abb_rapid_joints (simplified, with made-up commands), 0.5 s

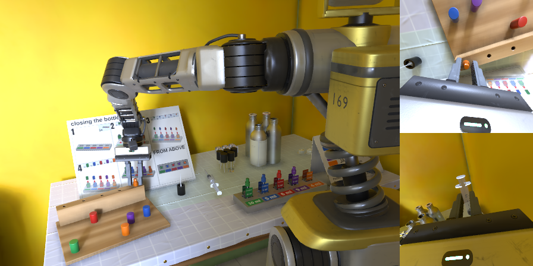R joints 10 55 -30 117 -35 -40 86, 539 -291 1045, 100 0 -2, 0 -100 0, 15. L joints 83 60 -122 64 -76 66 -6, 403 501 829, -21 2 -98, 10 99 0, 24. Torso joints 474. Base. Camera -532 367 1293, 94 -9 -31, -11 -99 -4
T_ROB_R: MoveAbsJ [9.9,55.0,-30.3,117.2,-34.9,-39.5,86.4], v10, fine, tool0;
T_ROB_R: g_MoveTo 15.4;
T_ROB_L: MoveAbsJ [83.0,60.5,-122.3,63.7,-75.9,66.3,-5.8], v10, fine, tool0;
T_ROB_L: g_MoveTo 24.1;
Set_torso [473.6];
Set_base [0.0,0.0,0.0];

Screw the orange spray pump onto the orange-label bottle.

T_ROB_R: g_MoveTo 0.0;
T_ROB_L: MoveAbsJ [83.0,60.5,-122.3,63.8,-76.1,66.3,-6.2], v10, fine, tool0;
T_ROB_L: g_MoveTo 8.1;
Set_base [-0.2,0.0,0.0];
